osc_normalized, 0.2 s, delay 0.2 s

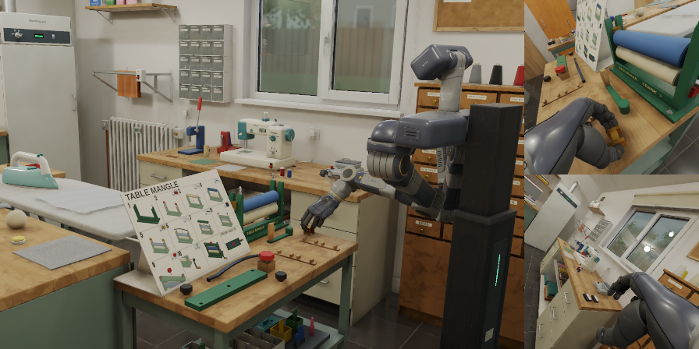R 461 -422 279, 55 -20 -81, 76 -28 58, 56, tips 15 11 125, 23 82 126, 7 82 125, -10 40 66, -22 39 60. L 476 117 31, 37 2 -93, 7 -100 0, 29, tips 15 -24 124, 23 -69 125, 7 -68 125, -10 -41 66, -21 -39 59. Base. Camera -821 1450 644, 74 -63 -22, -64 -77 3

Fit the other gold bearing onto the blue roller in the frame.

[0.000, 0.000, 0.000, 0.000, 0.000, 0.000, -0.17, 0.000, 0.000, 0.000, 0.000, 0.000, 0.000, 0.000, 0.000, 0.000, 0.000, 0.000, 0.000, 0.000, 0.000, 0.000, 0.013, 0.003, 0.136, -0.006, -0.010, 0.000, 0.76, -0.002, -0.007, 0.000, -0.002, 0.009, -0.001, 0.002, 0.007, -0.002, 0.000, 0.000, -0.010, 0.003, -0.003, -0.008, 0.000, 0.000, 0.000]
